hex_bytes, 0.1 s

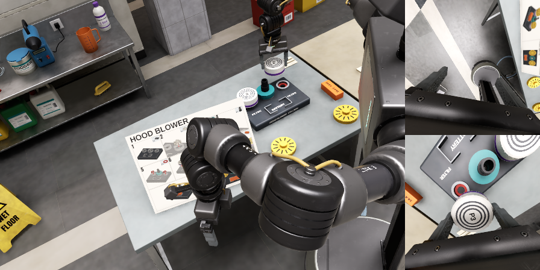R 122 967 1285, 0 100 1, -100 0 4, 85. L -114 781 464, 0 100 0, 22 0 97, 110. Base. Camera 1100, -14 71 69, 98 19 0

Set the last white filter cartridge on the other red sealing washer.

8757BE8048037FF71A522800800800800800800000800800800
